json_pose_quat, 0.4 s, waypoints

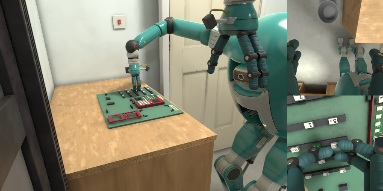R 487 -395 31, 1 6 -100, 9 99 6, 4, tips 0 -13 130, 12 12 132, -12 5 129. L 414 217 243, 0 0 -100, 0 -100 0, 126, tips 0 75 145, 12 -74 147, -12 -74 147. Base. Camera 735 570 354, -27 -90 -33, -95 31 -5
{"right": {"position": [0.487, -0.395, 0.031], "rotation": [0.003, 0.045, 0.998, 0.031], "gripper": 0.004, "thumb": [0.000, -0.013, 0.130], "index": [0.012, 0.012, 0.132], "middle": [-0.012, 0.005, 0.129]}, "left": {"position": [0.414, 0.217, 0.243], "rotation": [0.001, 1.000, 0.000, 0.000], "gripper": 0.126, "thumb": [0.000, 0.075, 0.145], "index": [0.012, -0.074, 0.147], "middle": [-0.012, -0.074, 0.147]}, "base": [0.000, 0.000, 0.000]}

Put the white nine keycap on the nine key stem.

{"right": {"position": [0.487, -0.395, 0.035], "gripper": 0.000, "thumb": [0.000, -0.010, 0.128], "index": [0.012, 0.006, 0.129]}}
